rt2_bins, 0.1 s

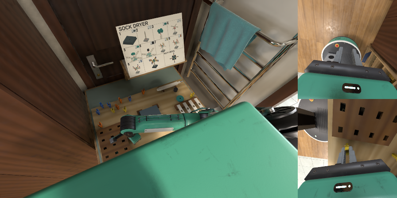R 357 -29 876, 0 1 -100, 94 35 0, 11. L 4 402 704, 0 0 -100, 100 3 0, 30. Base. Head -23 57. Camera 116 -27 1636, 50 -22 -84, -40 -92 0

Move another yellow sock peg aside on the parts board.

0 128 128 126 128 128 128 238 128 128 128 128 128 128 186 128 128 128 128 128
